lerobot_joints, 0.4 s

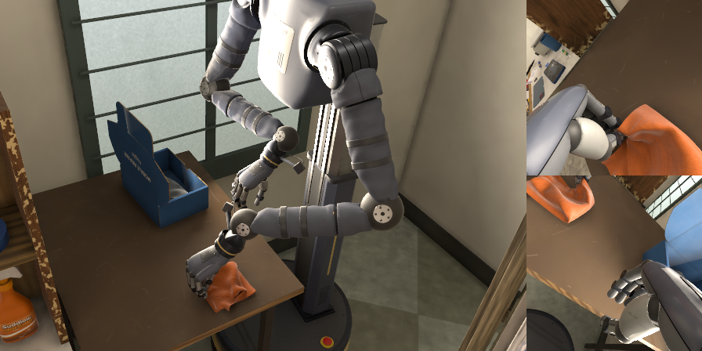R joints 20 14 -110 108 -23 -99 100, 177 27 60, 2 -4 -100, 99 12 2, 26, tips 15 26 124, 21 67 125, 4 68 125, -12 67 122, -28 70 109. L joints -8 38 -29 103 8 -46 32, 408 249 39, -1 4 -100, -99 15 2, 0, tips 14 -40 122, 22 -48 125, 4 -44 124, -12 -47 122, -28 -49 109. Torso joints 889. Base. Camera 711 1093 1086, -37 -70 -61, -90 42 7
{"right_j1.pos": 19.7, "right_j2.pos": 13.8, "right_j3.pos": -110.4, "right_j4.pos": 108.1, "right_j5.pos": -23.0, "right_j6.pos": -98.5, "right_j7.pos": 100.2, "right_grip.pos": 27, "right_thumb_x.pos": 15.2, "right_thumb_y.pos": 26.2, "right_thumb_z.pos": 124.4, "right_index_x.pos": 20.7, "right_index_y.pos": 67.4, "right_index_z.pos": 125.1, "right_middle_x.pos": 4.1, "right_middle_y.pos": 67.5, "right_middle_z.pos": 125.2, "right_ring_x.pos": -12.2, "right_ring_y.pos": 67.3, "right_ring_z.pos": 122.0, "right_little_x.pos": -27.5, "right_little_y.pos": 70.0, "right_little_z.pos": 109.3, "left_j1.pos": -7.9, "left_j2.pos": 37.7, "left_j3.pos": -28.6, "left_j4.pos": 103.1, "left_j5.pos": 8.1, "left_j6.pos": -45.7, "left_j7.pos": 32.0, "left_grip.pos": 0, "left_thumb_x.pos": 13.9, "left_thumb_y.pos": -40.3, "left_thumb_z.pos": 122.4, "left_index_x.pos": 21.8, "left_index_y.pos": -48.0, "left_index_z.pos": 124.9, "left_middle_x.pos": 3.7, "left_middle_y.pos": -44.4, "left_middle_z.pos": 123.7, "left_ring_x.pos": -12.4, "left_ring_y.pos": -47.2, "left_ring_z.pos": 121.7, "left_little_x.pos": -27.8, "left_little_y.pos": -49.3, "left_little_z.pos": 109.0, "t1.pos": 889.2, "forward.pos": 0.0, "left.pos": 0.0, "turn_left.pos": 0.0}

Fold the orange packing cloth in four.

{"right_j1.pos": 19.7, "right_j2.pos": 13.8, "right_j3.pos": -110.4, "right_j4.pos": 108.1, "right_j5.pos": -23.0, "right_j6.pos": -98.5, "right_j7.pos": 100.2, "right_grip.pos": 27, "right_thumb_x.pos": 15.4, "right_thumb_y.pos": 25.4, "right_thumb_z.pos": 124.4, "right_index_x.pos": 21.1, "right_index_y.pos": 66.6, "right_index_z.pos": 125.7, "right_middle_x.pos": 4.2, "right_middle_y.pos": 67.4, "right_middle_z.pos": 125.1, "right_ring_x.pos": -12.8, "right_ring_y.pos": 67.1, "right_ring_z.pos": 121.8, "right_little_x.pos": -27.7, "right_little_y.pos": 70.1, "right_little_z.pos": 108.7, "left_j1.pos": -10.4, "left_j2.pos": 38.7, "left_j3.pos": -25.7, "left_j4.pos": 104.5, "left_j5.pos": 7.6, "left_j6.pos": -46.5, "left_j7.pos": 34.7, "left_grip.pos": 0, "left_thumb_x.pos": 18.4, "left_thumb_y.pos": -62.2, "left_thumb_z.pos": 112.3, "left_index_x.pos": 18.8, "left_index_y.pos": -31.7, "left_index_z.pos": 118.0, "left_middle_x.pos": 4.9, "left_middle_y.pos": -39.7, "left_middle_z.pos": 120.9, "left_ring_x.pos": -12.4, "left_ring_y.pos": -47.1, "left_ring_z.pos": 121.7, "left_little_x.pos": -27.8, "left_little_y.pos": -49.3, "left_little_z.pos": 109.0, "t1.pos": 889.1, "forward.pos": 0.0, "left.pos": 0.0, "turn_left.pos": 0.0}
